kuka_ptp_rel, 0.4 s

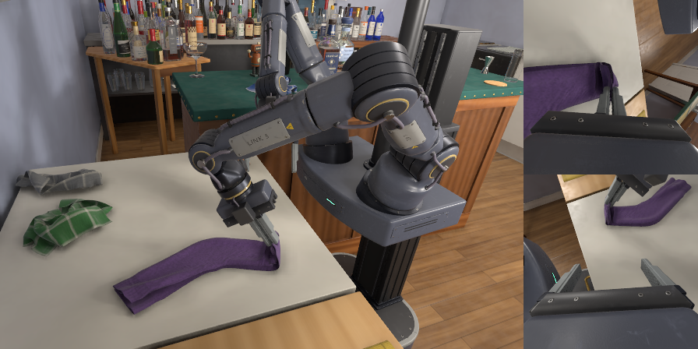R joints 18 22 41 139 -15 4 -38, 334 -9 888, 25 62 -75, 93 -37 0, 110. L joints 6 51 25 87 -43 92 -83, 425 191 837, -46 29 -84, -70 45 55, 4. Torso joints 443. Base. Camera 685 681 1301, -37 -79 -49, -91 40 4

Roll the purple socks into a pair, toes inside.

L: PTP_REL {A1 -5.09, A2 11.33, A3 -3.61, A4 -14.72, A5 0.26, A6 12.67, A7 -2.10}
L: GRIP(6.5)
